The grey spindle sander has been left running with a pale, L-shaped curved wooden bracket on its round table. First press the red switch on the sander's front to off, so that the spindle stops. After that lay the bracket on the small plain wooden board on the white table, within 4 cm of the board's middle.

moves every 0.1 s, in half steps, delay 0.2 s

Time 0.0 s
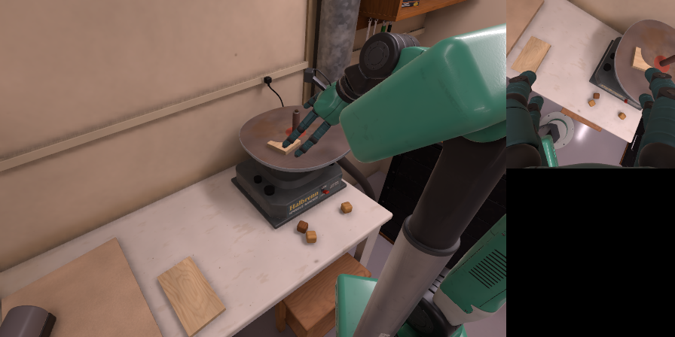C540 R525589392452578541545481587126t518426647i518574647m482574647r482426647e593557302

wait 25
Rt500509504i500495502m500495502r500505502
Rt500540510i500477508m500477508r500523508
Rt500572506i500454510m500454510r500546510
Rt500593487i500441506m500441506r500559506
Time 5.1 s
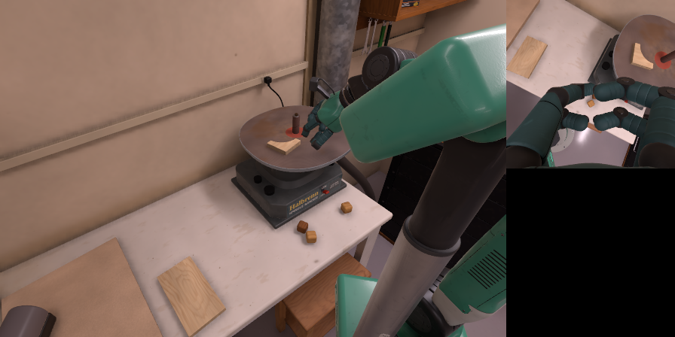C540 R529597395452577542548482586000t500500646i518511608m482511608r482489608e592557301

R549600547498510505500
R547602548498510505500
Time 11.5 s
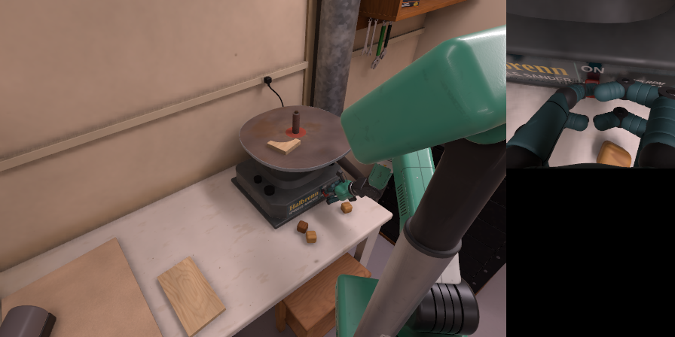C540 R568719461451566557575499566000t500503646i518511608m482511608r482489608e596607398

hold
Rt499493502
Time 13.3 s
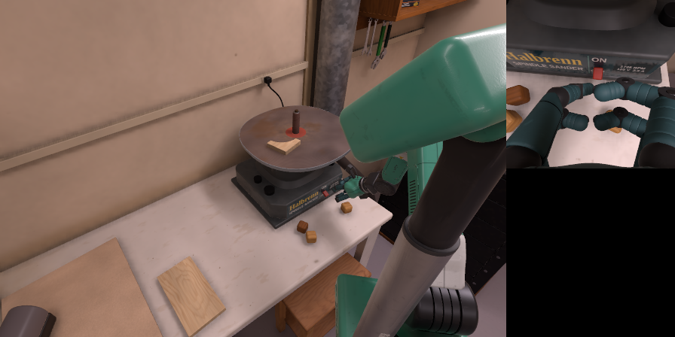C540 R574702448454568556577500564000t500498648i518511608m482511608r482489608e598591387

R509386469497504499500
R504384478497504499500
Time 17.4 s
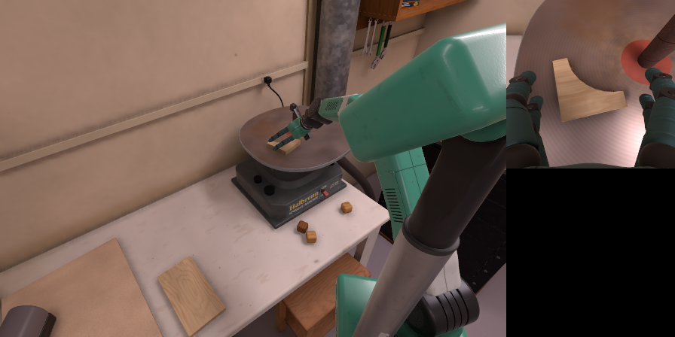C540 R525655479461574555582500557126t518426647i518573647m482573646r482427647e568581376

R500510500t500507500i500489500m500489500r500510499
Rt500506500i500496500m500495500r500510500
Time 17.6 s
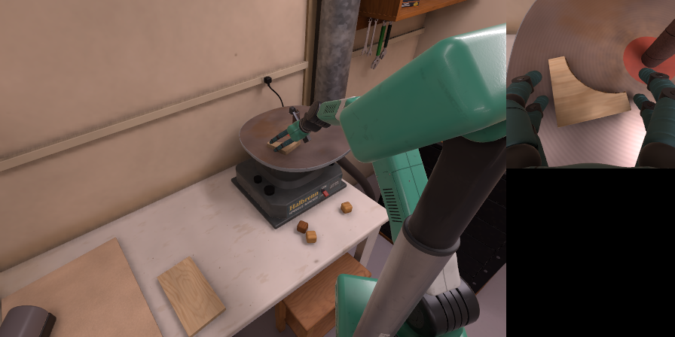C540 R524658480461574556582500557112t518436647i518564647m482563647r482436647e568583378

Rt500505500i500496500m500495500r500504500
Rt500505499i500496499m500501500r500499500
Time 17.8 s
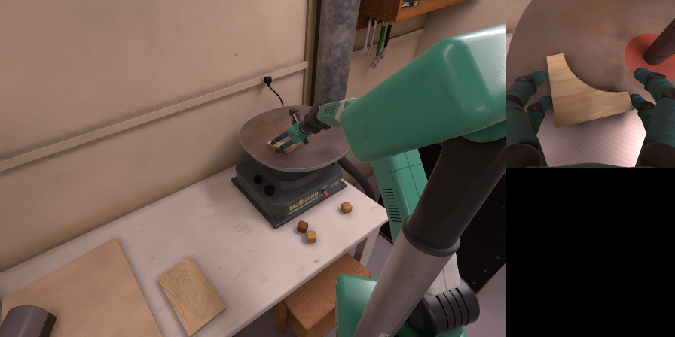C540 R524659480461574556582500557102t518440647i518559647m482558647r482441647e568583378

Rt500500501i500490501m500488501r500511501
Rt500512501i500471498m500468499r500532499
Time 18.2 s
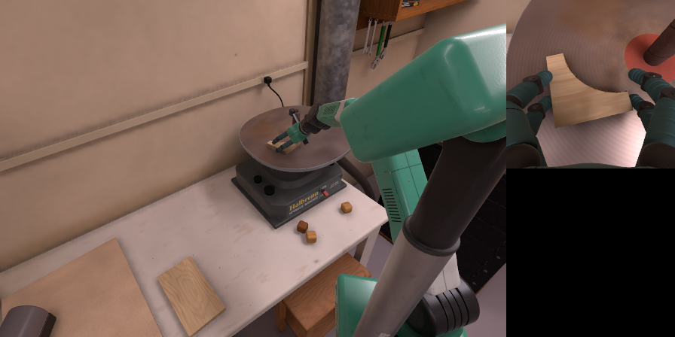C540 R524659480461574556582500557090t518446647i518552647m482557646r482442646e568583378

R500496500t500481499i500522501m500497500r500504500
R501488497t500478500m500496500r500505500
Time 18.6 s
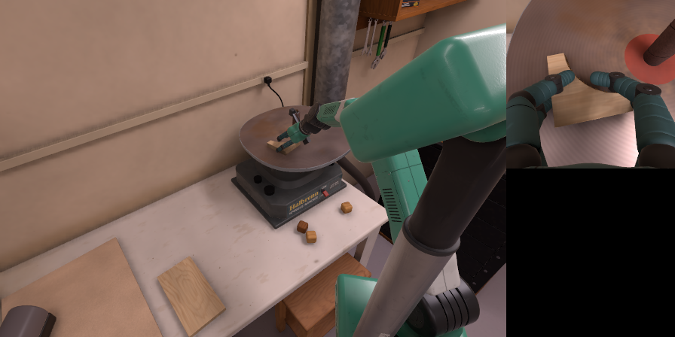C540 R524659480461574556582500557024t518470647i518510640m482555647r482444647e568583378

R499450476m500492500r500509500
R499458476m500491501
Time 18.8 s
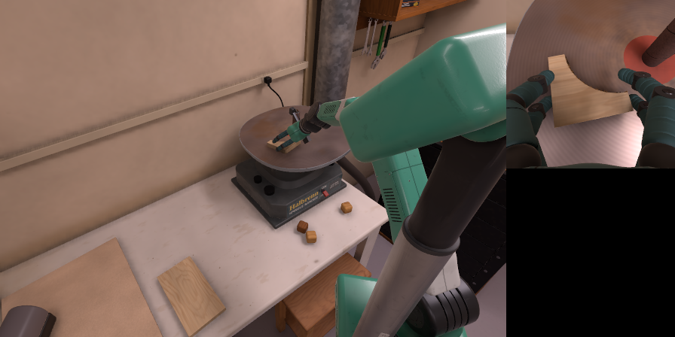C540 R524657479461574556582500557082t518448647i518546647m482557646r482443646e568582377

R499472480m500490501r500510501
Rm500489501r500511501
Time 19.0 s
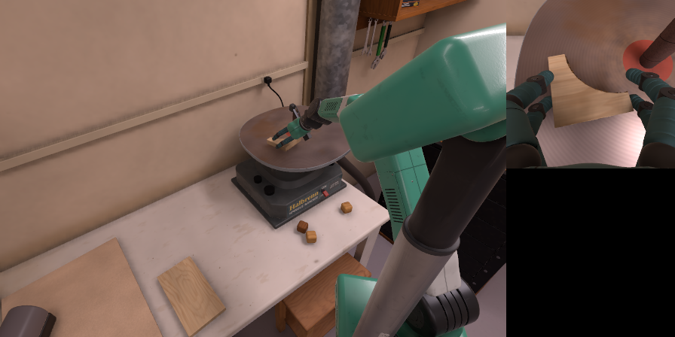C540 R524652477461573556582500557087t518448647i518551647m482557646r482443646e568580374

R500496496m500488501r500512501
R500500500m500487501r500513501
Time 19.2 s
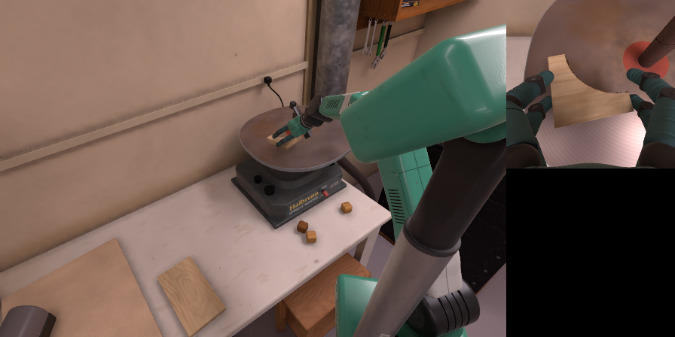C540 R524649475461573556582500557087t518448646i518552647m482557646r482443646e569578372

Rm500486501r500514501
Rm500485501
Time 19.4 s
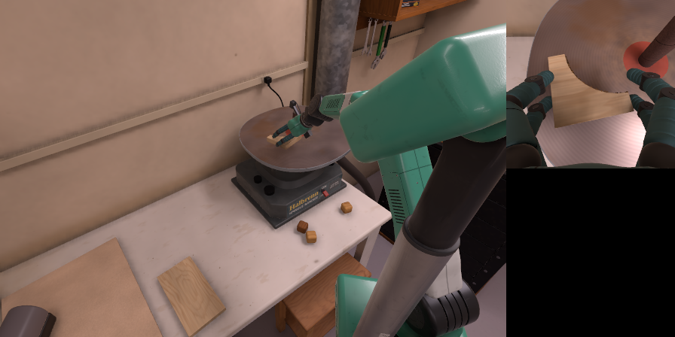C540 R524649475461574556582500557087t518448646i518552647m482557646r482444646e569577372

Rm500484501r500515501
Rm500483501r500516501
R495500494500498500500m500482501r500517501
R487498484500496500500m500481501r500518501
R471498466500490500500r500519501
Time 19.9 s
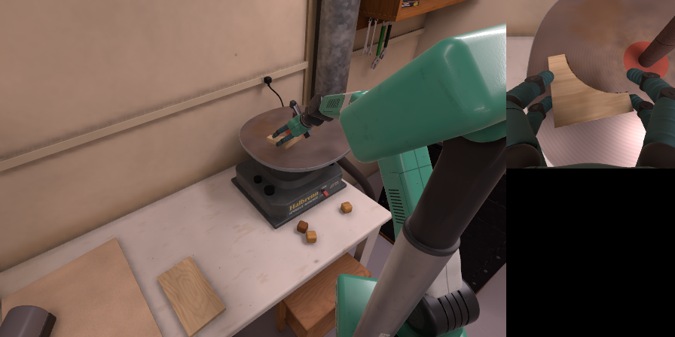C540 R524649475461574556582500557087t518448646i518552647m482557646r482444646e569578372

R455496447500482500500m500480501r500520501
R438498428500476500500m500479501
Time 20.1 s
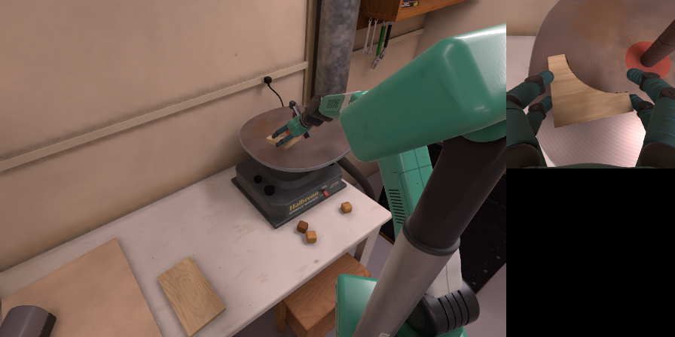C540 R523649474461574555581500558087t518448646i518552647m482556646r482444646e569577371

R427498416500472500500m500478501r500521501
R422500410500470500500r500522501
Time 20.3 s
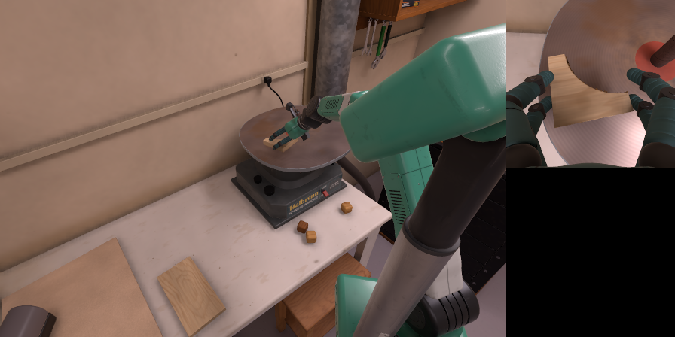C540 R519649469458574553578500562087t518448646i518552647m482556646r482444646e568576369

R419500409498468501500m500477500r500523500
R419504409498468501500m500477500r500524500
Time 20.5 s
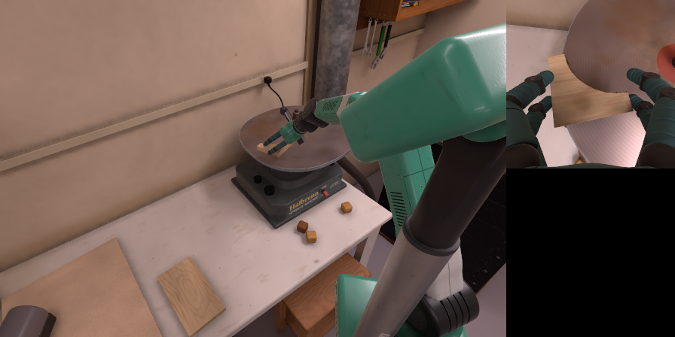C540 R512648461454573549572499569087t518448646i518552647m482556646r482443646e567573365

R420506411498470501500m500476500r500525500
R420508411500470500500m500475500r500526500
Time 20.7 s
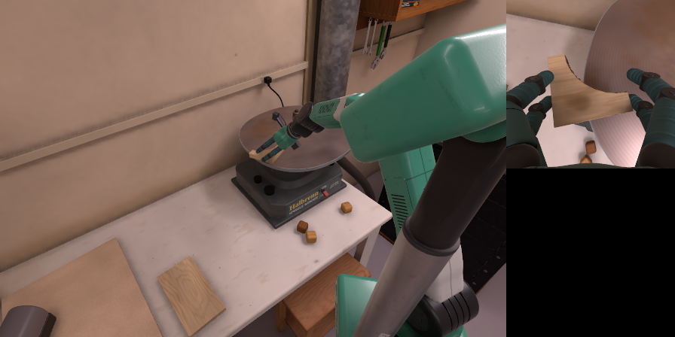C540 R505648452449573544565499576088t518448646i518552647m482556646r482443646e565571361

R422512410500470500500r500527500
R422516410500468500500m500474500r500528499
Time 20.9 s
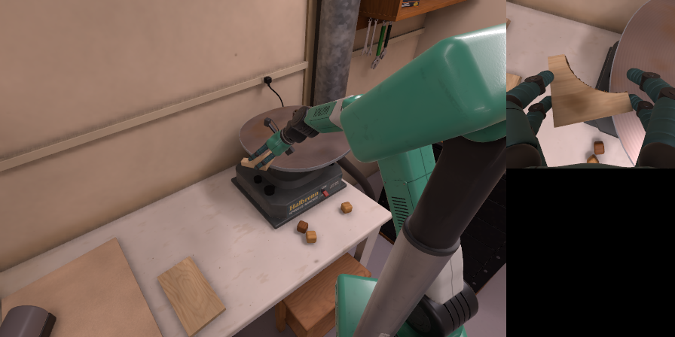C540 R497649443444574538557500582088t518448646i518552647m482556646r482443646e563570358

R420518411498468501500
R421522413498470501500m500473499r500529499
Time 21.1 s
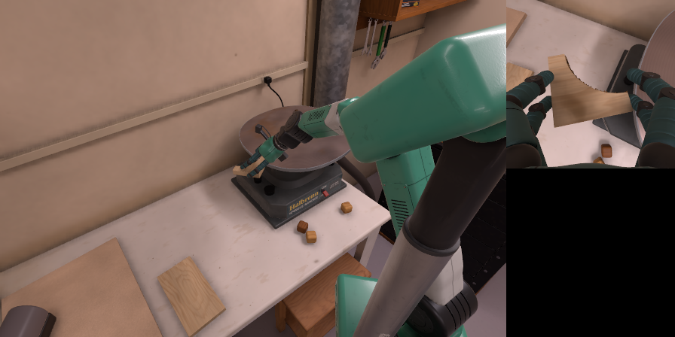C540 R489650434441574533548500587088t518448646i518552647m482556646r482444646e561570356

R423528412500470500500m500472499r500530499
R424534413500470500500m500471499
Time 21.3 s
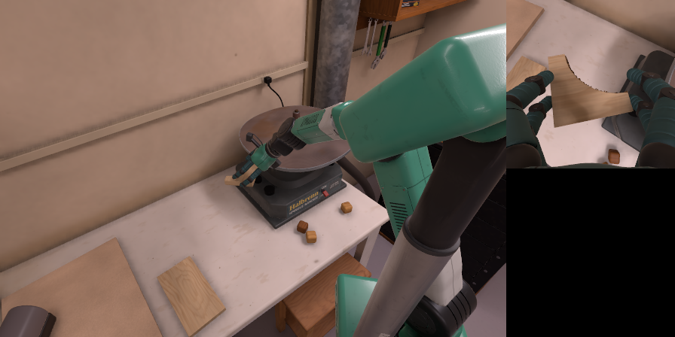C540 R482652425438574527539500592088t518448646i518552647m482556646r482444646e558570354

R425540415500470500500r500531498
R426548419498472501500m500470499r500532498
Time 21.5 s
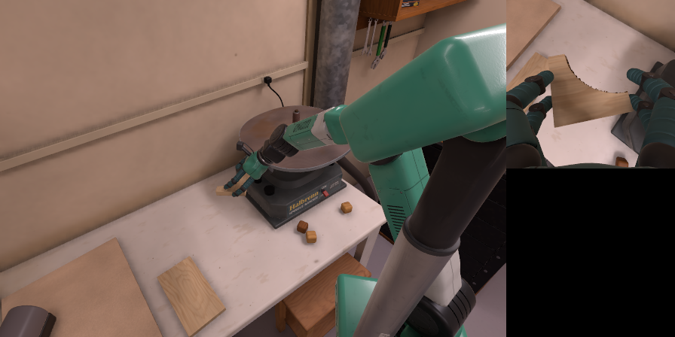C540 R474654417436574520530500595088t518448646i518552647m482556646r482444646e555570353

R430554421498474501500m500469498r500533498
R433564422498474501500
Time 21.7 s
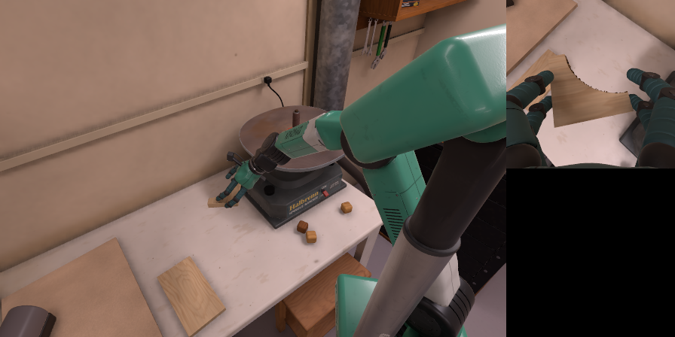C540 R467658408434574514520500598088t518448646i518552647m482556646r482444646e551571352

R436572429500476500500m500468498r500534498
R441582434500478500500m500467498r500535497
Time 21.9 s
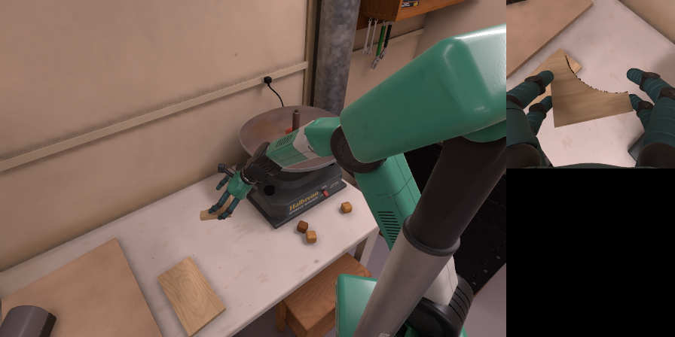C540 R460663400433574508511500599088t518448646i518552647m482556646r482444646e546574352

R444586439500480500500
R447588442500480500500m500466497r500536497
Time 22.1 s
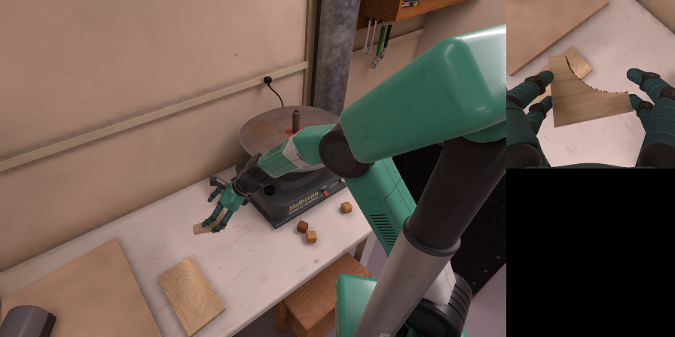C540 R454670393433574502503500600088t518448646i518552647m482556646r482444646e541577352

R448588443500480500500m500465497r500537497
R452588446500480500500
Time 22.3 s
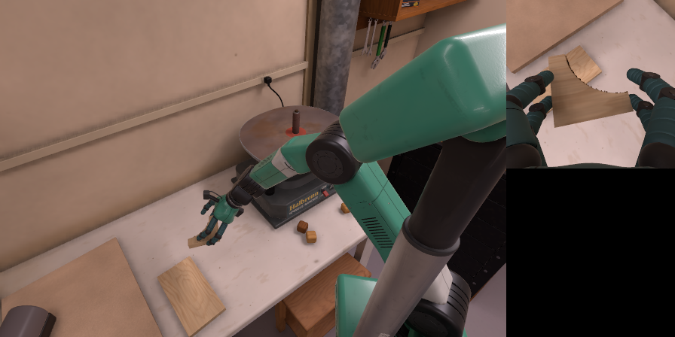C540 R448678386433574498496500600088t518448646i518552647m482556646r482444646e535581353

R455590447498480501500m500464497r500538496
R456588451498482501500m500463497
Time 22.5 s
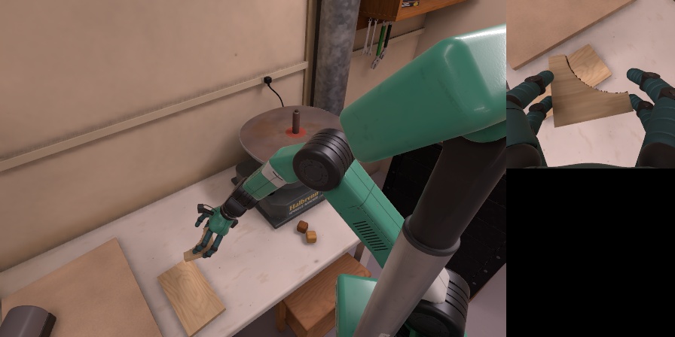C540 R443687381433574493490500599088t518448646i518552647m482556646r482444646e529586354

R457588452500484500500m500463496r500539496
R460586458501484502500m500462496r500540496
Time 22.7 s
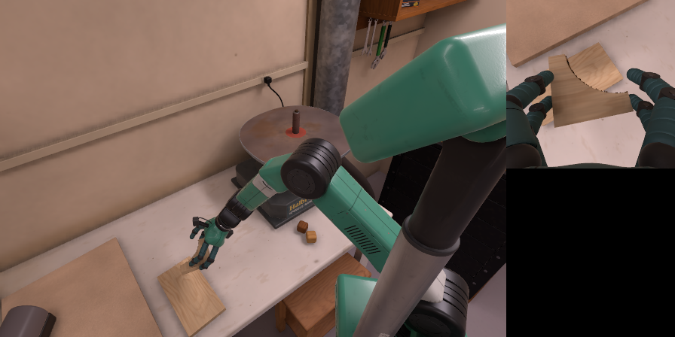C540 R439695376434574489483500599088t518448646i518552647m482556646r482444646e523593355

R466582461501484502500
R475566473500488500500m500461496r500541495
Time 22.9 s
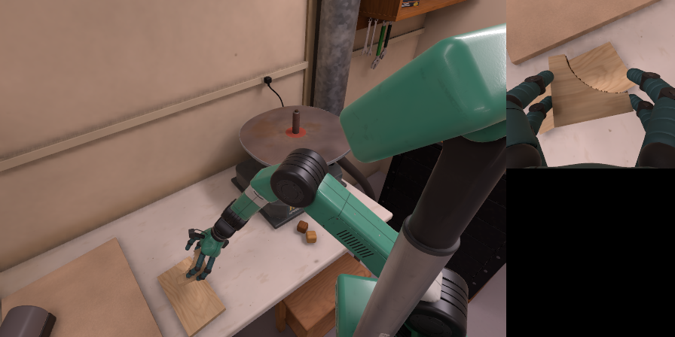C540 R435704371434574485478500597088t518448646i518552647m482556646r482444646e517599355

R483546480500492500500
R491524491m500460495r500542495
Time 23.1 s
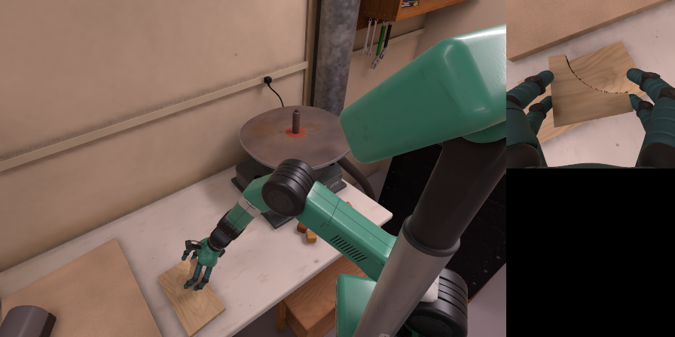C540 R431712367435574481472500596088t518448646i518552647m482556646r482444646e512606355

R498510496
Rm500459495
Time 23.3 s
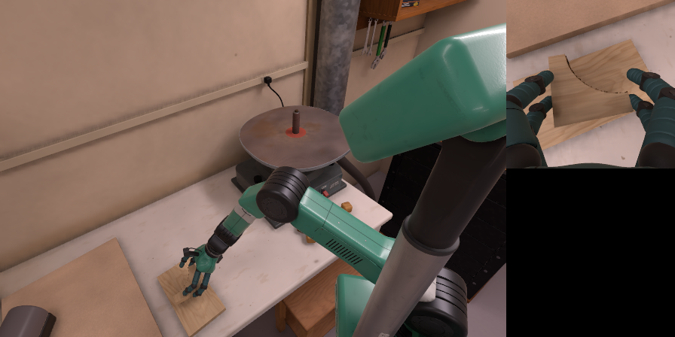C540 R429717364436574479469500595088t518448646i518552647m482556646r482444646e510611355

Rr500543495
hold
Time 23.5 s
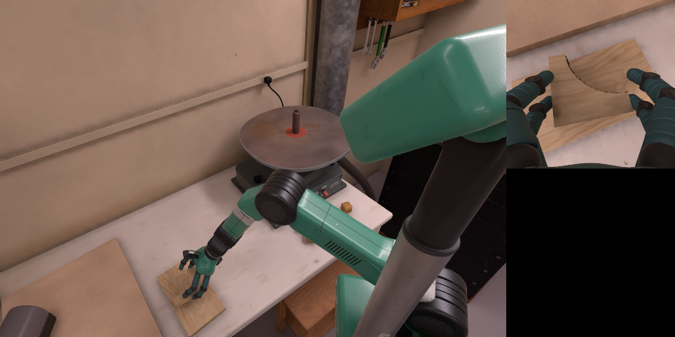C540 R429719364436574479469500595088t518448646i518552647m482555646r482444646e509612355

R500502500m500458495r500544495
R500510500
R500520500m500457495
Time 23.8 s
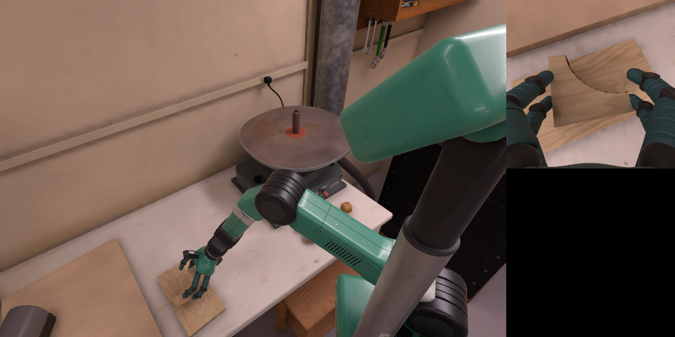C540 R429719364436574479469500595088t518448646i518552647m482555646r482444646e509612355

R500530500
R500532500
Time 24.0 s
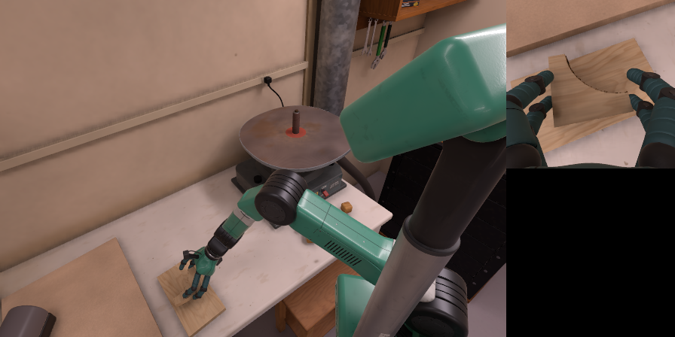C540 R429719364436574479469500595088t518448646i518552647m482555646r482444646e509612355

R500528500m500456495
R500518500t500490500i500510500m500465500r500536500
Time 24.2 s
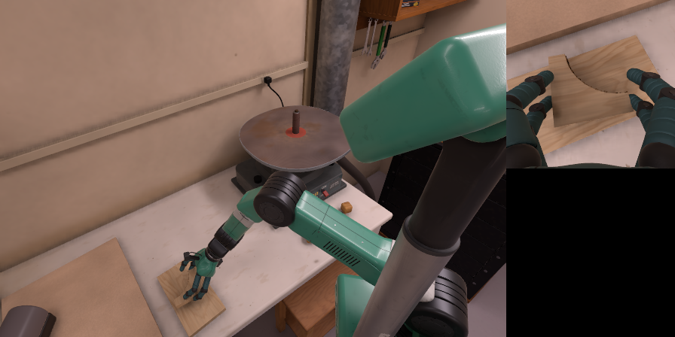C540 R429722364436574479469500595088t518448646i518552647m482555646r482444646e508614356

Rt500478500i500522500m500477507r500523507
Rt500481500m500482508r500519508
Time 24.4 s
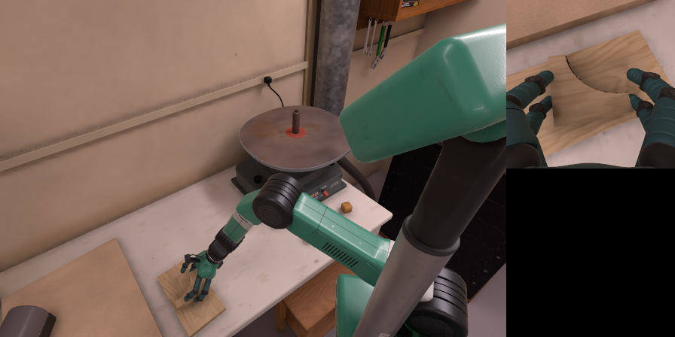C540 R429725364436574479469500595088t518448646i518552647m482555646r482444646e507616356

Rm500486507r500515507
Rt500496500m500489505r500512505
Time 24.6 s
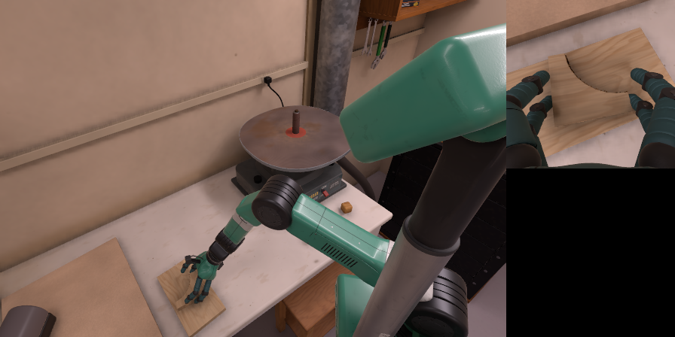C540 R429726364436574479469500595107t518438647i518561647m482556648r482444648e507617356

R500504500i500501500m500493503r500508503
Rt500499500m500496501r500505501
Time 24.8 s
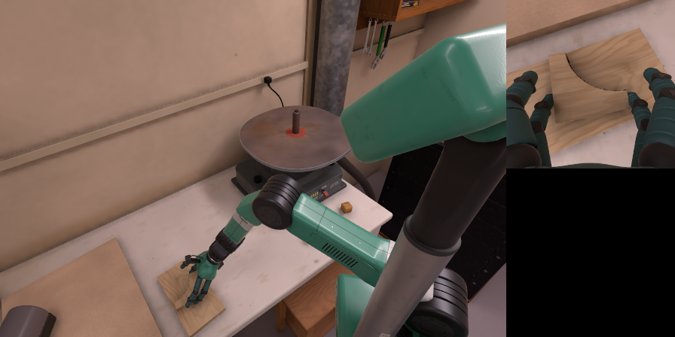C540 R429725364436574479469500595126t518427647i518573647m482556652r482443652e507617357

Rm500499500r500502500
Rm500502499r500498499
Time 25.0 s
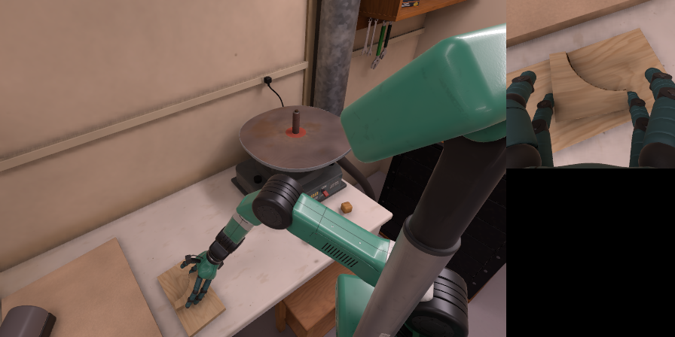C540 R429725364436574479469500595126t518426647i518574647m482557653r482443653e507617357

R502502499m500505498r500495498
Rm500507497r500493497
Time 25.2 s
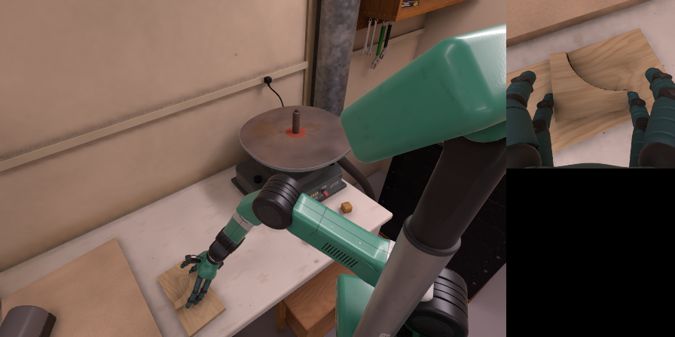C540 R429725364436574479469500595126t518426647i518574647m482558653r482442653e507617357

R503496501m500510496r500488496
Rm500511496r500488496
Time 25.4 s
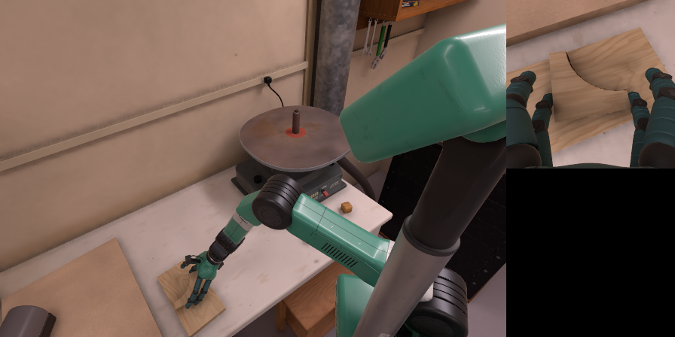C540 R429726364436574479469500595126t518426647i518574647m482560652r482441652e507617357

Rm500509496r500491496
hold
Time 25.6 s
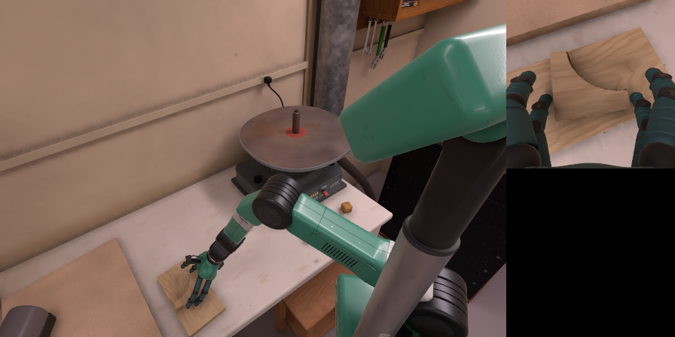C540 R429726364436574479469500595126t518426647i518574647m482565650r482435650e507617357

hold
R502490499
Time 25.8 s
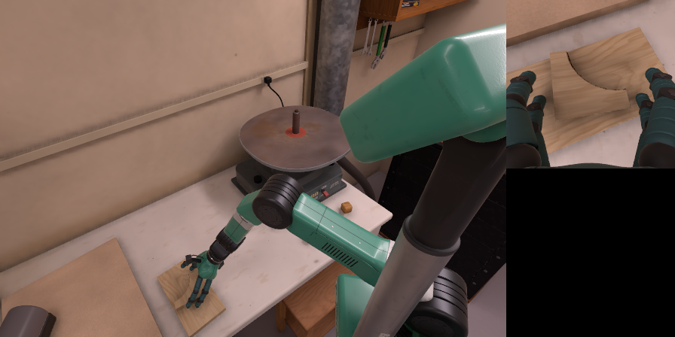C540 R429725364436574479469500595126t518426647i518574647m482571648r482428648e507617357

R506480499m500501500r500499500
R513458500
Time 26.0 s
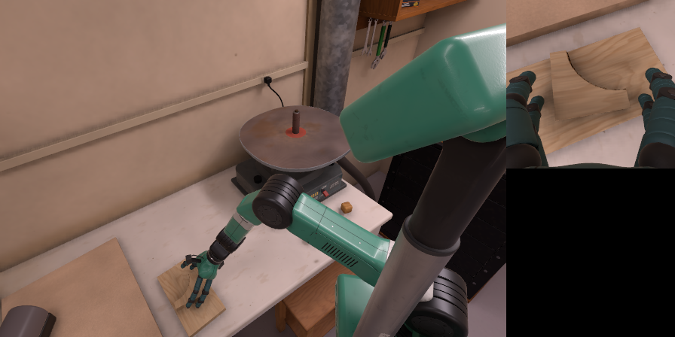C540 R429725364436574479469500595126t518426647i518574647m482573647r482427647e507617357

R524442499
R540424499
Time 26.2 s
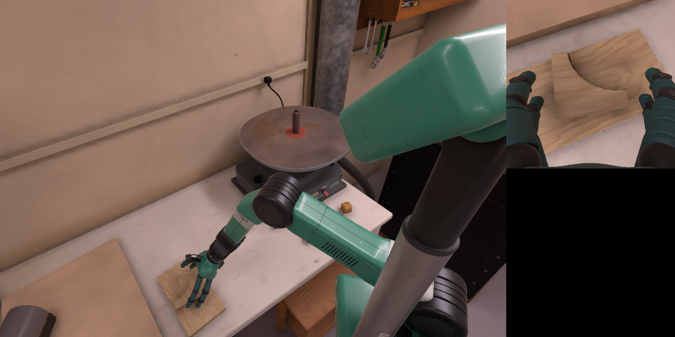C540 R430724364436574479469500595126t518426647i518574647m482574646r482426646e508615356

R557418497
R570414495
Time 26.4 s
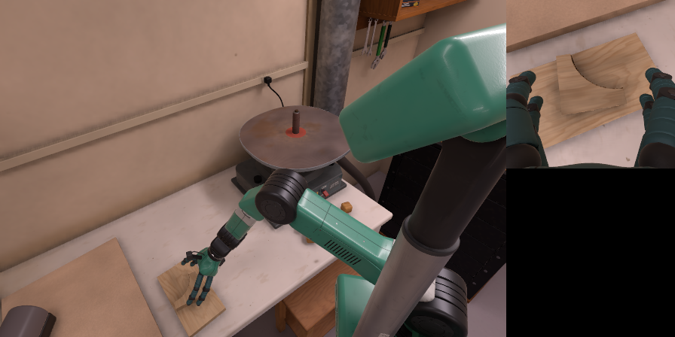C540 R432719364436574479469500595126t518426647i518574647m482574646r482426647e510610356

R573416494
R570426495
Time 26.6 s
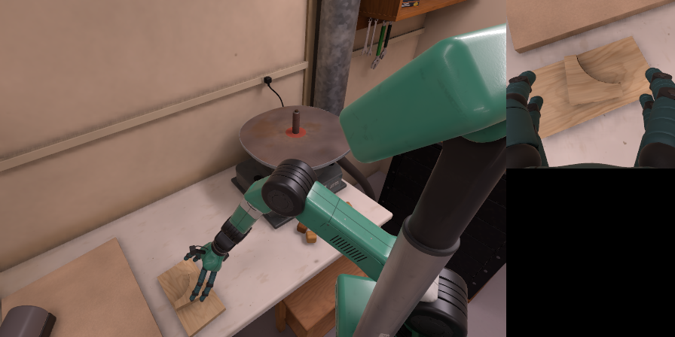C540 R437711364436574479469500595126t518426647i518574647m482574647r482426647e515602355

R557440497
R539460498
